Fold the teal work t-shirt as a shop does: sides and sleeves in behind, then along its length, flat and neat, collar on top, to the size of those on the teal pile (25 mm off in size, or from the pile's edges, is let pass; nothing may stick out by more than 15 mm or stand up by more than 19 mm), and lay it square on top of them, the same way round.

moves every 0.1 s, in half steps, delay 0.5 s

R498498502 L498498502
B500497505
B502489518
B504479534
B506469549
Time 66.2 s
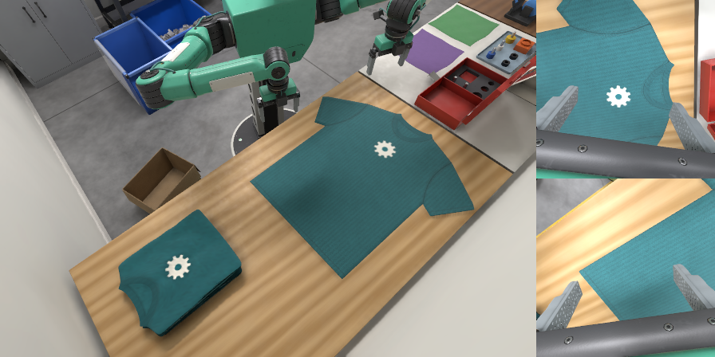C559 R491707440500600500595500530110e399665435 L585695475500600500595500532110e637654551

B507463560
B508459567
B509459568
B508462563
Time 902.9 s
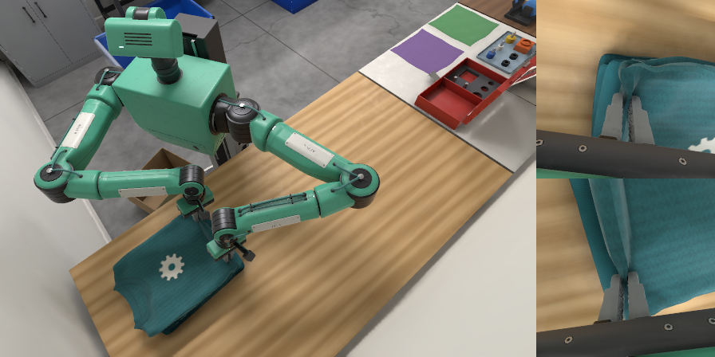C559 R417748363483598487424479439007e334684367 L446750327486598488423482438008e542688357

R504500506494500508500 L504498506494502506500
R504500506496500506500 L502500504496500506500
R502500504496502504500 L502500504498500504500
hold
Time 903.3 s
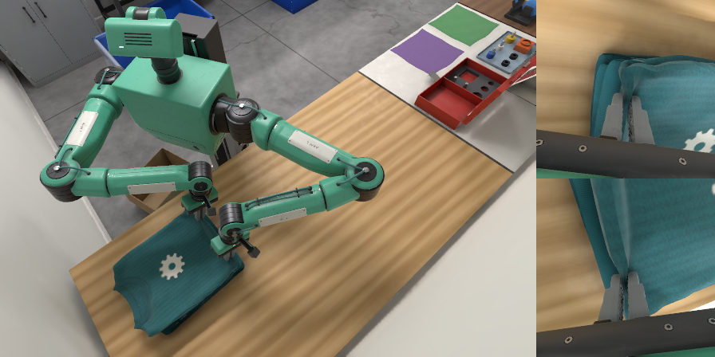C559 R419748364476595481425469441007e340681366 L447750328479596482425472440008e546689362

hold
L498498502
hold
R500498504
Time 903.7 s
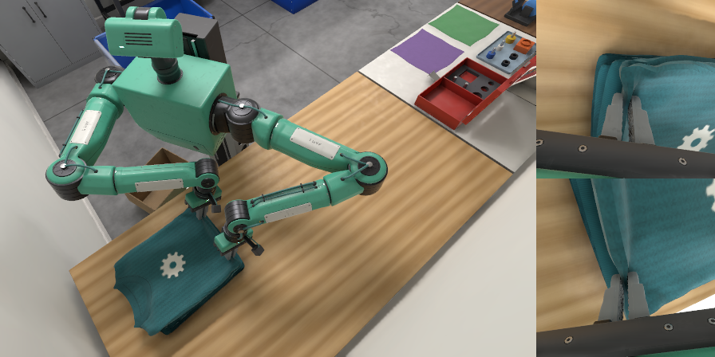C559 R420748364471593477427463442007e345679366 L447750329474594479426467442008e549689367

hold
hold
R500498504
hold
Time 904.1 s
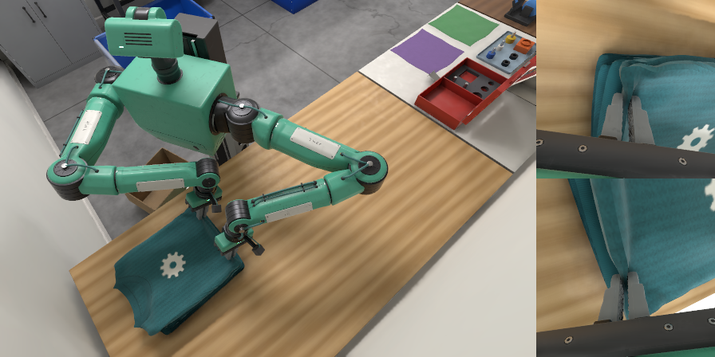C559 R420749364470593477427462443007e346679366 L447750329474594479426466442008e550689368

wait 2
R502498506500500500513 L502498504500500500512
R504498506 L504496506500500502500
R504498506 L506496506
R504498506500498500500 L506496506
R504498506 L504496506
R504498506500500500510 L504496508500500500510
R506496508 L504496508
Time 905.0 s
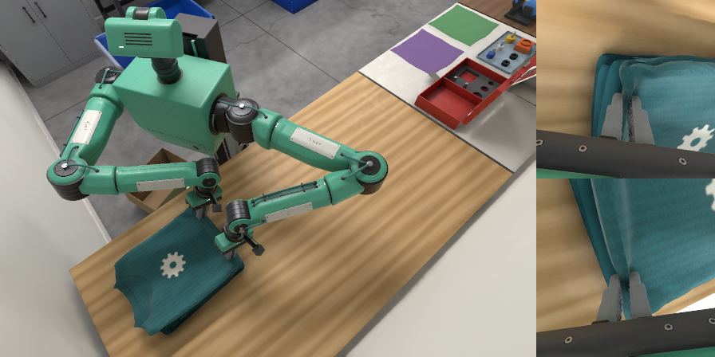C559 R420748365470593477427463443019e346679366 L448750329474594479426466442012e550689368

R506496508 L504496506
R502496504 L502496504
hold
R498498502
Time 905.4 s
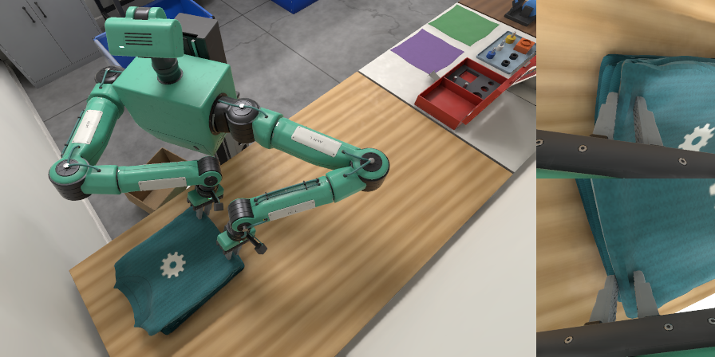C559 R421748366471593477427463442020e347679366 L449749330473594479426466442020e551689370

hold
hold
hold
hold
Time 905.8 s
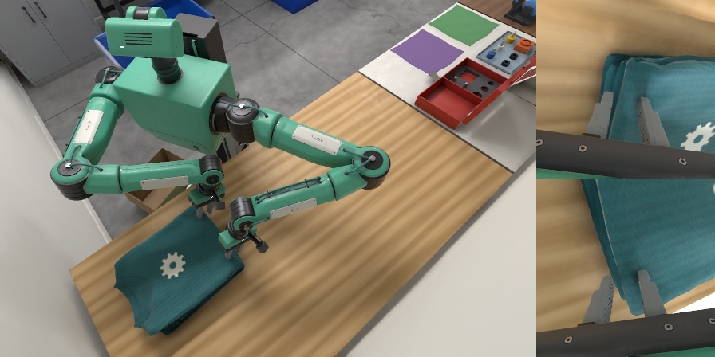C559 R422748367470593477427462443030e348679366 L450749331473594479426466442030e552689371

L498498504
hold
hold
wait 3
R502492504 L502492502
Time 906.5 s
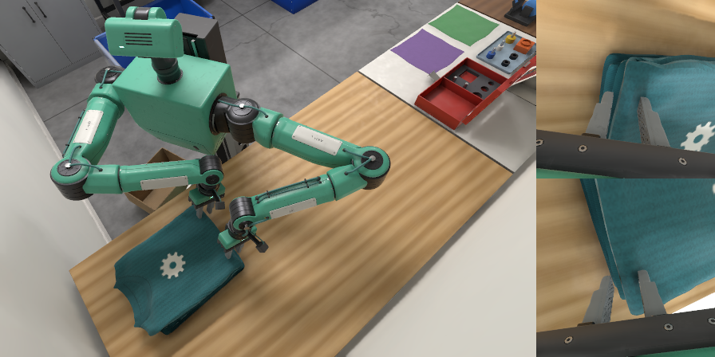C559 R422748367470593477427463443030e348679366 L450749331473594479426466442030e552689371

R506482506502500498500 L506484504500498498500
R507472510502498496500 L512474505502498494500
R507468510502498494500 L514468505504498494500
R507464510503498490500 L512462501504498492500
R506464508503498486540 L510460499505498490540
R502464506499498480540 L508462496505498488540
R498466504493498476540 L506464494505500486540
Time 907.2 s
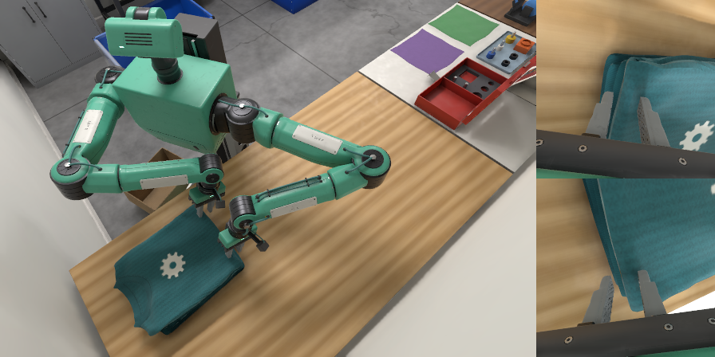C559 R423746367471593478427464442030e349678366 L451747331474594479426467441030e552689372

R490470505492496471538 L504468492505500484540
R486472507492496471500 L503470490505500486530
R482476505491498475500 L501474488503500486500
R482482503493498480500 L499478488503500488500
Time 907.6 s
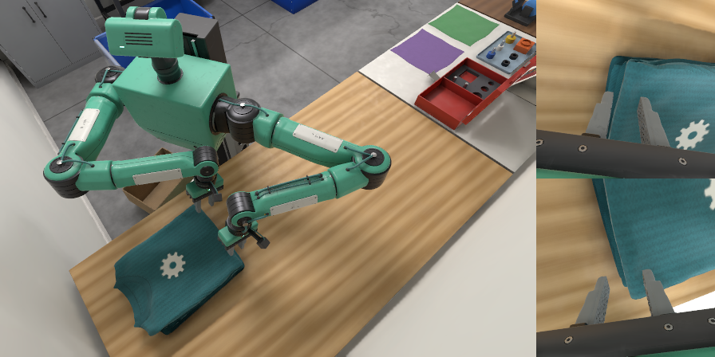C559 R425738369480596479425471440051e346676367 L454739331480596482425473439041e552688371

R484486503495498484500 L496484492502500492500
R488490503497498488500 L496488496502498494500
R494496504498500494500 L498492500
L500496500
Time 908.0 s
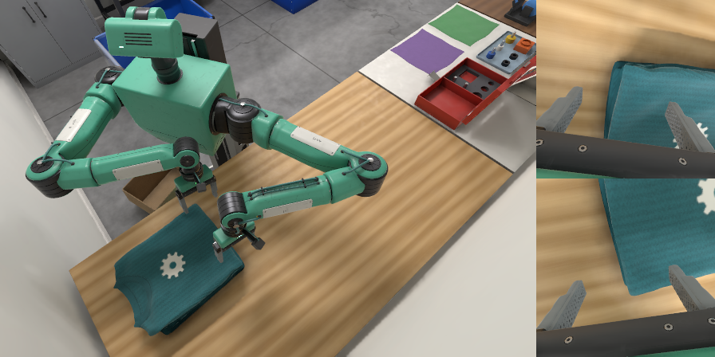C559 R422732369500596473422483440100e333677368 L455733328490599486423483438100e548686365

hold
hold
R498498502
hold
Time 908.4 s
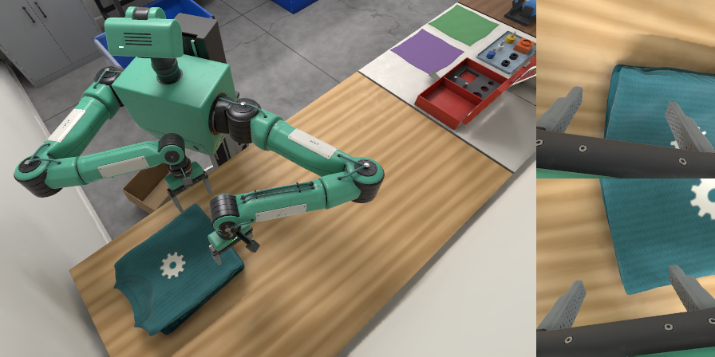C559 R419730369511595469421489440100e323678369 L454730326496599488423489438100e545685360

R496498500
hold
hold
hold
R492498498500500498508 L492498498500500498508
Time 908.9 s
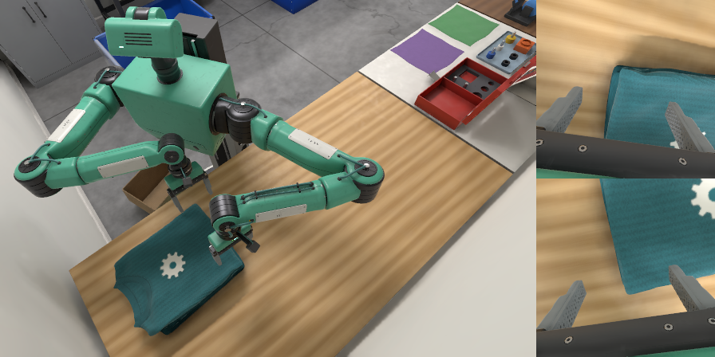C559 R419730369511595469421490440100e323679370 L454730326496599488423489438100e544685359

R482496491 L485496489
R473496484500498496500 L475496481500500496500
R465494478500498494500 L469494474500500496500e462488460
R459494474500498492500 L462492466502500494500e455484451
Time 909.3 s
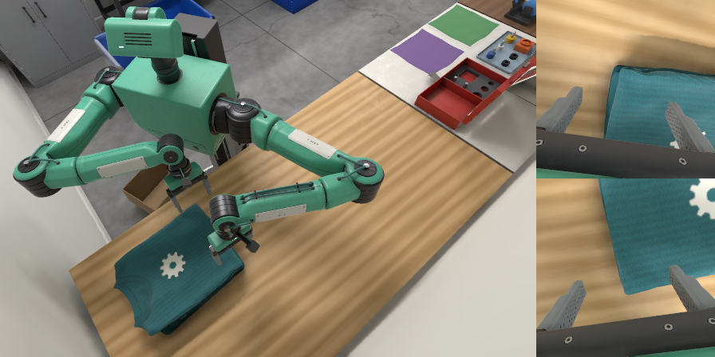C559 R419730369511595469421490440100e322679370 L454730326496599488423489438100e544685359

R454492469500498492500 L458490462502500494500
R452492467500498492500 L456492461502500494500
R454494469500498492500 L456492461502500494500
R458494471498498492500 L460494466500500494500
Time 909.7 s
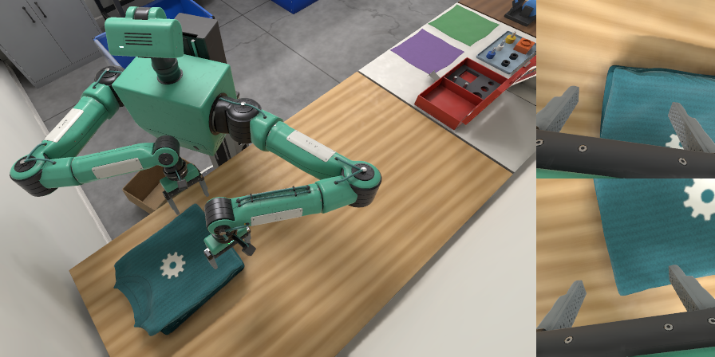C559 R416729367512595470421491440100e317680371 L452729323498599488422491438108e541684355

R461494476498498494500 L466494470500500494500
R471494482500498496500 L475494479
R481496489 L483496487500500498500
R490498495500500498500 L492498496
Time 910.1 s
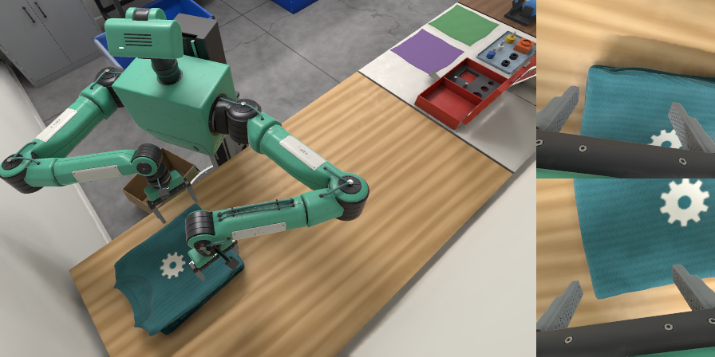C559 R406728360518594471421496438108e304683376 L443728315502600490422495437108e531681345

hold
hold
L498496502
R500498502
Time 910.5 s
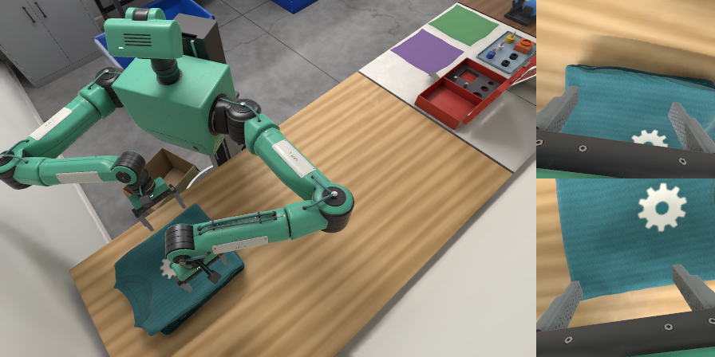C559 R398727354523593471422500437108e294686381 L436727308506599492422499437108e521680338

hold
hold
R502498504
hold
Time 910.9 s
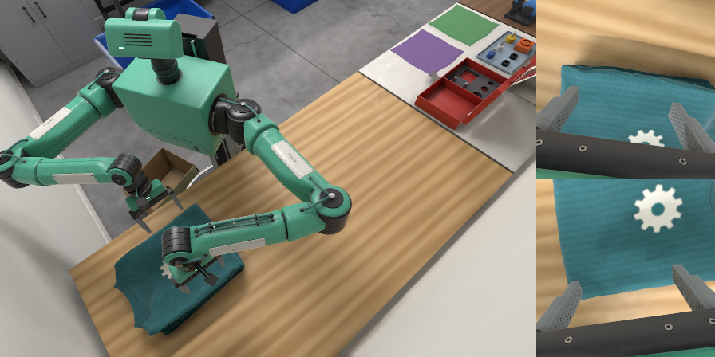C559 R397727353524593471422500437108e293686382 L435727307506599491422500437108e520680337

hold
hold
R500502506502500502500 L502502504
R501506510506500506500 L504508506502500500500
R501512514510500509500 L508514506504500502500
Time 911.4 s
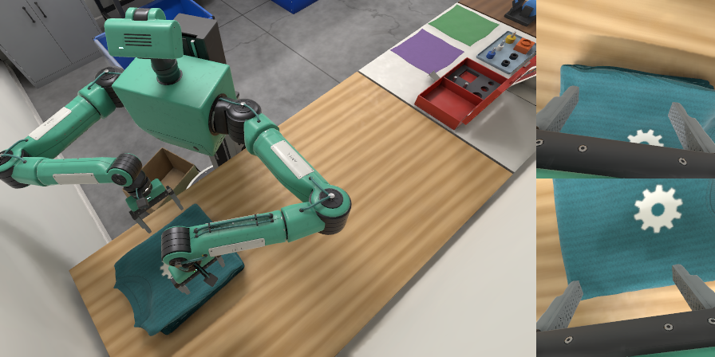C559 R397727353524593471422500437108e293686382 L435727306506599491422500437108e520680337

R503516516513500511500 L510518509504500502500
R503522518517500513500 L509524511504500502500
R503526520517500515500 L507528510506500504500e514508509
R501530520519500517500 L508532508506500504500
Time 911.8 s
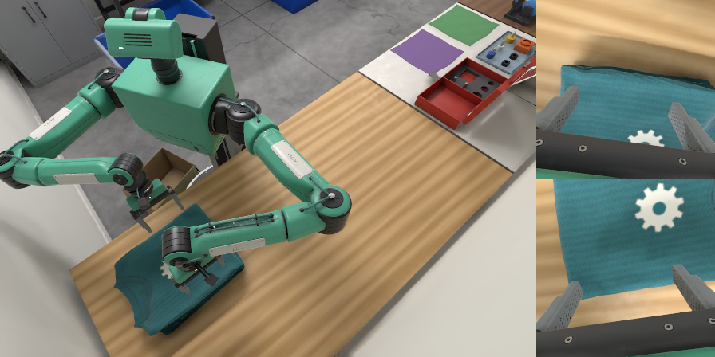C559 R397728354523593472422500437108e294686382 L435728307506599492422500437108e520680337

R499530518519500517500 L506532508506500504500
R499532514519500515500 L504534506506500504500
R497534512517500515500 L500534504504500504500
R498536506510500509500 L500536504
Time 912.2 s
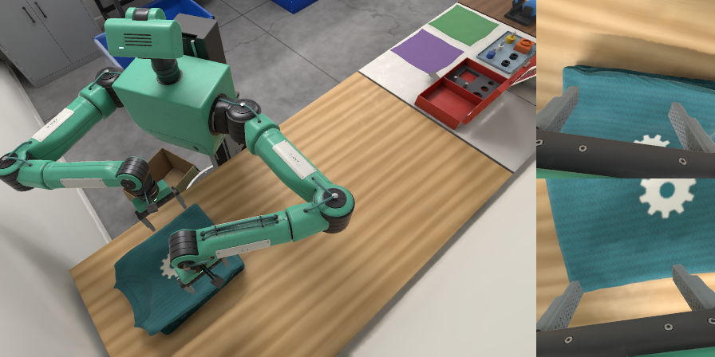C559 R398732357515597483422500437108e298686379 L437733308504600495422500437108e523682338

R498536504 L500536504
R498534504500500500500 L498534504
R498532504 L498530504
R500526502 L500524502
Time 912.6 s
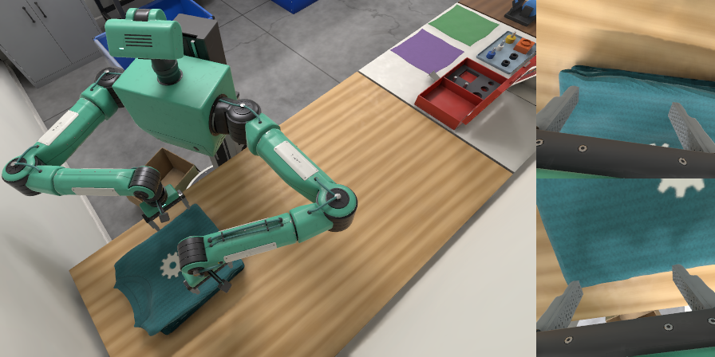C559 R399739360503600497422500437108e305687376 L439740309501600499422500437108e525685340

R500516502 L500516502
R500508502 L498508502
hold
hold
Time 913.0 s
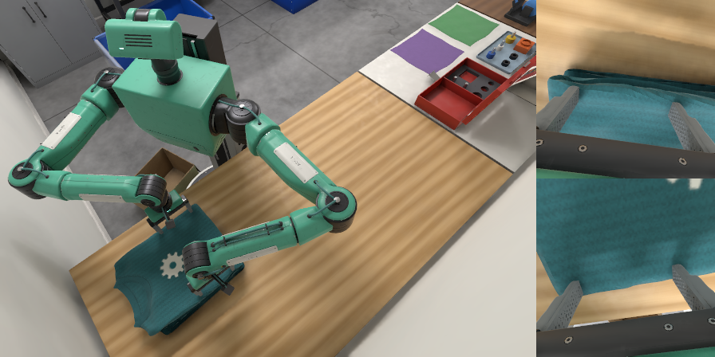C559 R398747360500600500422500437108e307691375 L438749309500600500422500437108e525688340

R498502502
R498506502 L500506502502498500500
R500508502 L500510502
R500510502 L500510502500500500500
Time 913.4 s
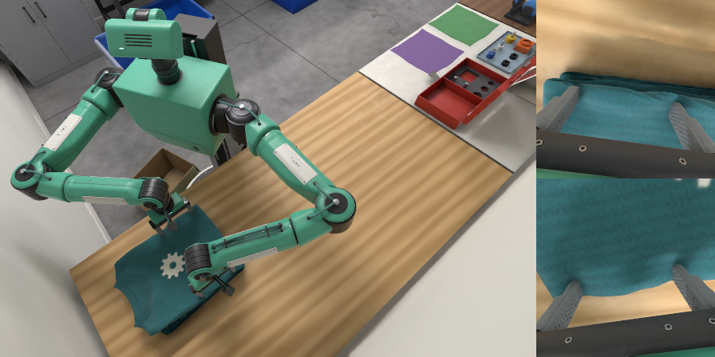C559 R398750360500600500423500437108e307693375 L438752309500600500422500437108e525689340

R498510502 L500512502
R498512502
L500514502
hold
R500514502 L500514502
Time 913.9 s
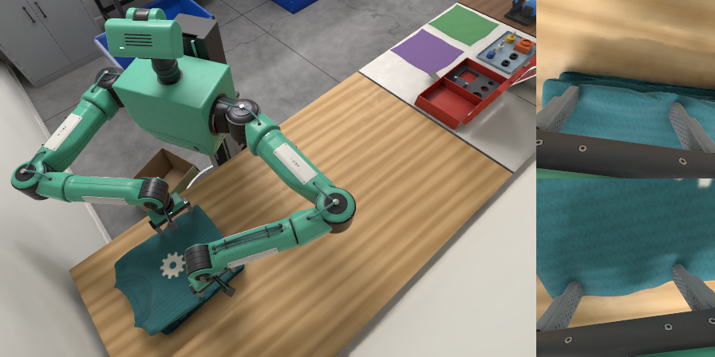C559 R398751360500600500423500437108e307693375 L439752309500600500422500437108e525689340

hold
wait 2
R498512502
hold
hold
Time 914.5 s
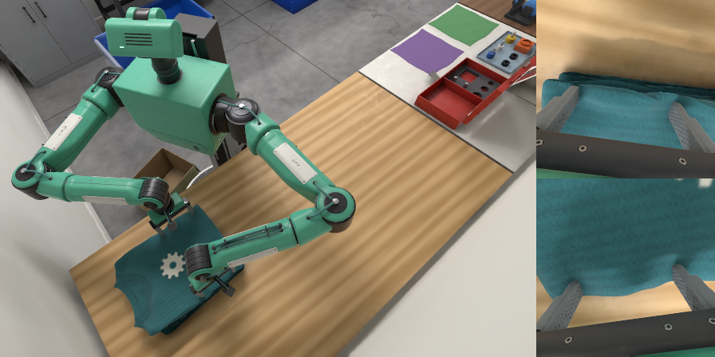C559 R398751360500600499422500437108e307694375 L438752309500600500422500437108e525690340

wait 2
R500504502 L500508502
R500494502 L500498502
R500482502 L500484502
R500468502 L500468502
R500456502 L500456504
R498454502496500496500 L498452504498500498500
R496456496488500491500 L496452500496500498500
R495460490483500487500 L494456498494500496500
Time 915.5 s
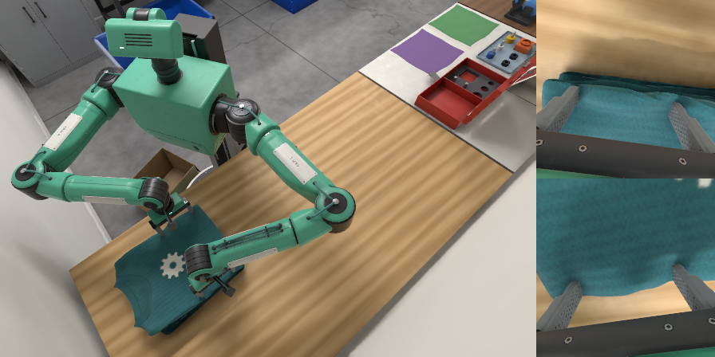C559 R398750360500600500423500437108e307693375 L439752309500600500422500437108e525690340

R489462481481500483500 L494460494494500496500e486478491
R483464477481500483500 L492462492494500496500
R478468473479500483500 L488462491494500496500
R476470471479500485500 L486466491496500496500
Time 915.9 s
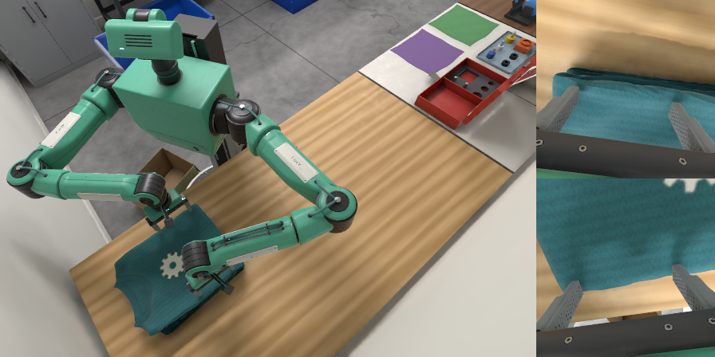C559 R399742360501600499423500437108e306689375 L439744309501600500422500437108e525687340

R476474471483500485500 L487470489496500496500
R478478471485500487500 L489476489496500498500
R481486477489500489500 L490484493496500498500
R485490485492500494500 L492488496
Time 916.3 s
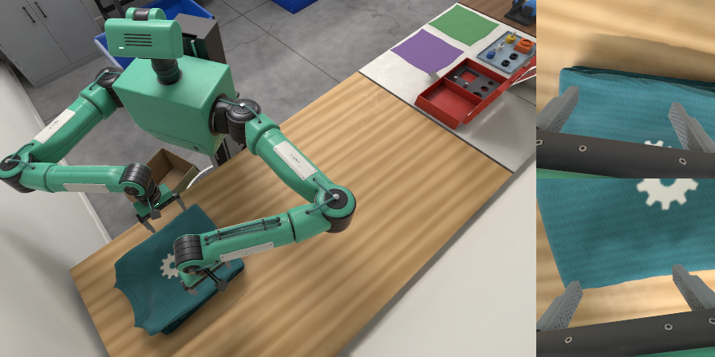C559 R396734356512598486422500437108e299686379 L437735307503600496422500437108e523683339

hold
R498498500498500500500
hold
hold
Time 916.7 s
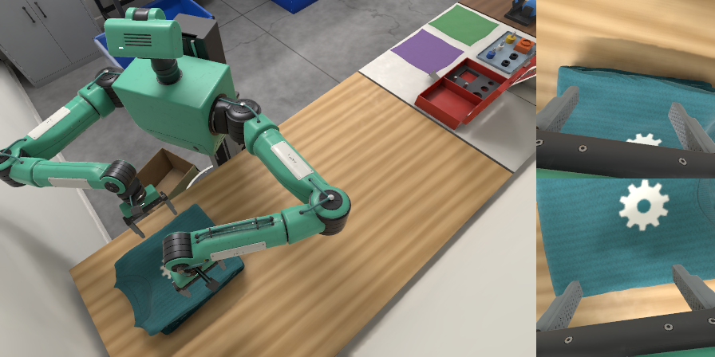C559 R391729349522593472422500437108e289687385 L435729305506600493422500437108e520681336

hold
L498498502
R498500504
hold
